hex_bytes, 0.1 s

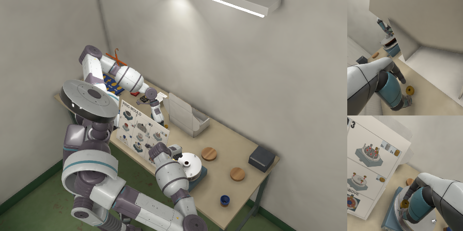R -61 1502 1063, 0 100 2, 72 -1 69, 14, tips 21 34 153, 23 82 155, 9 55 88. L -172 1594 1406, 0 100 0, -49 0 87, 25, tips 21 -26 153, 22 -89 155, 9 -54 93. Base. Camera 2440, -3 72 69, 100 4 0

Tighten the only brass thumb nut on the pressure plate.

800800800800800800DDE7B281380684E7F37FD800800800800800800800800800C9A800800800800800800800800800800800800
